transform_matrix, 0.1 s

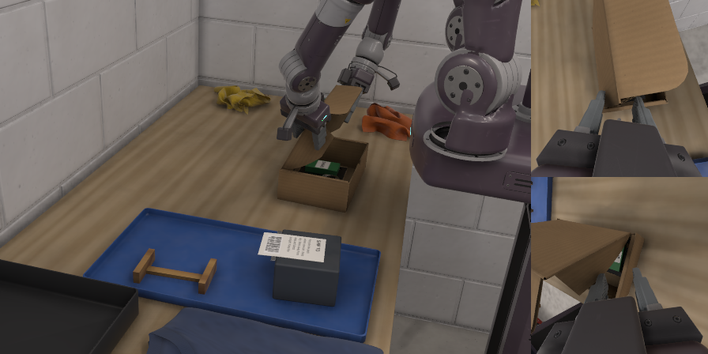R 339 -322 927, 22 50 -84, 39 -83 -39, 44. L 368 -73 962, -1 -59 -81, -92 32 -22, 47. Base. Camera 115 1182 1476, 24 -87 -44, -95 -29 6
right matrix: 0.892 0.394 0.221 0.339 0.243 -0.831 0.500 -0.322 0.380 -0.393 -0.837 0.927; gripper: 0.044
left matrix: -0.382 -0.924 -0.012 0.368 -0.746 0.317 -0.586 -0.073 0.545 -0.215 -0.810 0.962; gripper: 0.047
base: 0.000 0.000 0.000

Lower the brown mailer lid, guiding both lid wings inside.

right matrix: 0.893 0.394 0.220 0.327 0.245 -0.832 0.497 -0.324 0.379 -0.390 -0.840 0.904
left matrix: -0.381 -0.924 -0.016 0.354 -0.746 0.318 -0.585 -0.069 0.546 -0.211 -0.811 0.940; gripper: 0.046
